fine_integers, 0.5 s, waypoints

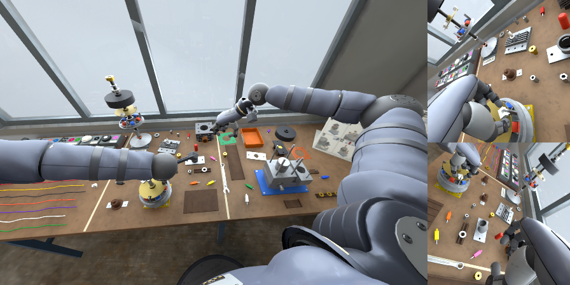R 520 -259 972, 0 0 -100, 56 83 0, 20, tips 17 22 106, 17 72 108, 6 43 74, -10 40 66, -21 39 60. L 484 33 886, -1 16 -99, -98 -18 -2, 11, tips 15 -28 124, 15 -66 126, 7 -43 68, -10 -41 60, -22 -41 54. Base. Head -24 45. Camera 125 -33 1389, 65 -29 -71, -41 -91 0
52048,-25938,97213,9226,29996,-2,2033,1717,2207,10612,1661,7153,10806,603,4327,7440,-997,3990,6598,-2145,3890,5968,48385,3303,88583,-23241,19270,1683,1149,1545,-2797,12412,1538,-6563,12553,663,-4331,6759,-1039,-4117,5971,-2233,-4078,5445,0,0,0,-4197,7845

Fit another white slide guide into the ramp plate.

52046,-25938,97213,9226,29996,-4,2058,1711,2203,10611,1647,7215,10817,606,4334,7371,-998,3986,6511,-2155,3896,5907,48404,3272,89876,-23240,19269,1676,1099,1520,-2824,12411,1568,-6554,12549,668,-4252,7279,-1028,-4024,6601,-2094,-3890,5984,2,0,4,-4194,7846
